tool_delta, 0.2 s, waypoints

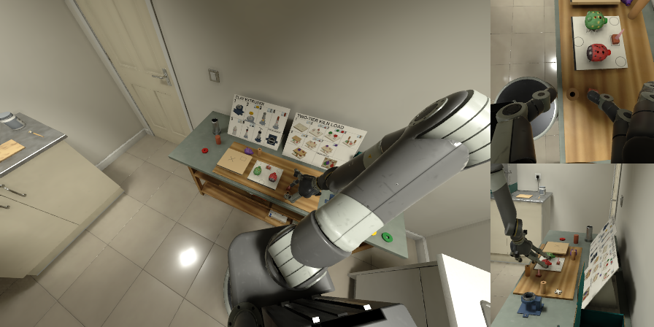R 245 793 421, -43 86 28, 53 -2 85, 56, tips 0 -41 176, 30 123 159, 0 39 177, -30 125 157. Base. Camera 907, 0 80 61, 100 0 0

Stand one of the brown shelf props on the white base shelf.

R488501521500500500492t500505500i500502498m500496501r500500501 B500500500
